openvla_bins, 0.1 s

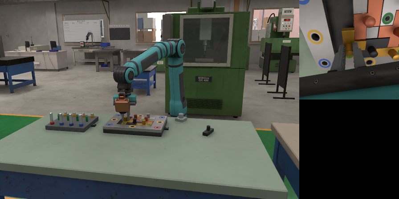R -123 95 1302, 2 97 25, 100 0 -5, 17. Camera 1331, -1 -97 -26

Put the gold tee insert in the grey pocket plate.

128 128 128 128 128 128 27
